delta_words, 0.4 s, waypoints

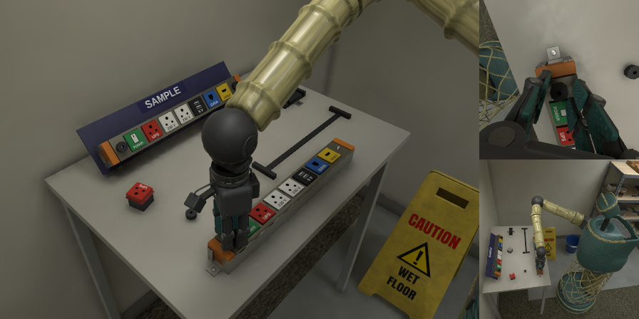R -6 597 481, 1 100 0, -32 1 95, 33. Base. Camera 1523, 1 65 76, 100 -2 0

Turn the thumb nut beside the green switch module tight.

R left 1 cw 24 close 15 B500500500
